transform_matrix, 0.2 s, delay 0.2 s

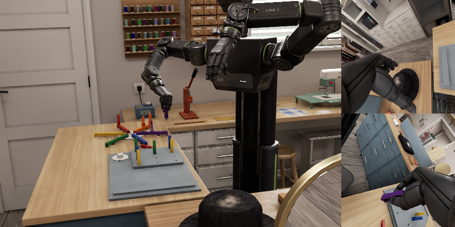R 246 -288 161, 19 11 -98, 6 99 13, 2, tips 13 28 104, 13 48 105, 6 38 53, -8 35 47, -18 35 43. L 538 183 395, 0 0 -100, -100 0 0, 81, tips 13 10 103, 18 -89 104, 3 -90 105, -11 -90 102, -24 -88 86. Base. Camera 1495 783 557, -74 -62 -24, -63 77 -4
right matrix: -0.980 0.056 0.188 0.246 0.079 0.990 0.114 -0.288 -0.180 0.126 -0.975 0.161; gripper: 0.002; thumb: 0.013 0.028 0.104; index: 0.013 0.048 0.105; middle: 0.006 0.038 0.053; ring: -0.008 0.035 0.047; little: -0.018 0.035 0.043
left matrix: 0.000 -1.000 -0.002 0.538 -1.000 0.000 0.000 0.183 0.000 0.002 -1.000 0.395; gripper: 0.081; thumb: 0.013 0.010 0.103; index: 0.018 -0.089 0.104; middle: 0.003 -0.090 0.105; ring: -0.011 -0.090 0.102; little: -0.024 -0.088 0.086
base: 0.000 0.000 0.000

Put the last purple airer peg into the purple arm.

right matrix: -0.667 0.714 0.213 0.174 0.724 0.689 -0.045 -0.363 -0.179 0.124 -0.976 0.116; gripper: 0.000; thumb: 0.013 0.039 0.101; index: 0.015 0.036 0.101; ring: -0.008 0.036 0.047
left matrix: 0.000 -1.000 -0.002 0.537 -1.000 0.000 0.000 0.184 0.000 0.002 -1.000 0.395
